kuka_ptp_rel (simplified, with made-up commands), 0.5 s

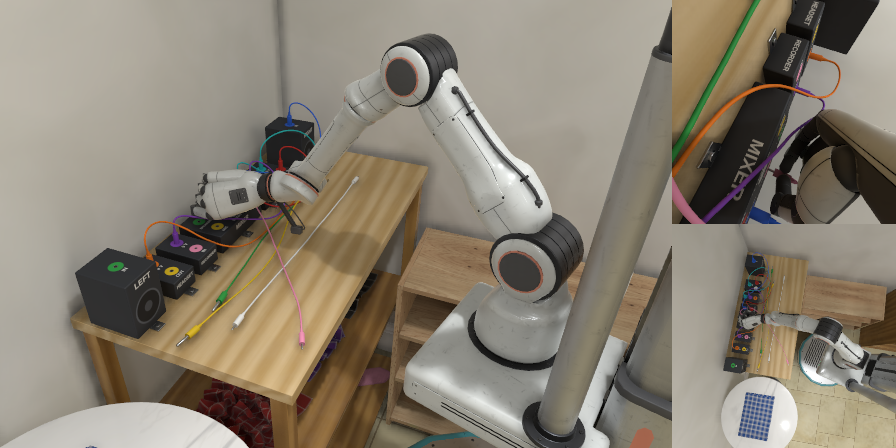R joints 4 39 105 -23 -49 -43, 848 18 916, 89 -29 -36, 31 95 0, 0, tips 24 53 155, 27 78 157, 9 64 89, -14 62 79, -31 60 72. Torso joints 503. Base. Camera -112 773 1620, 50 -67 -55, -80 -60 1

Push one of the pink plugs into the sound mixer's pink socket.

PTP_REL {A1 -0.06, A2 0.43, A3 0.52, A4 0.93, A5 -0.88, A6 -0.60}
SET_thumb({thumb_x 2.0, thumb_y 15.7, thumb_z -10.6})
SET_index({index_x 2.9, index_y -13.2, index_z -11.5})
SET_ring({ring_x 0.3, ring_y -1.2, ring_z 0.0})
SET_little({little_x 1.1, little_y -0.6, little_z 1.7})
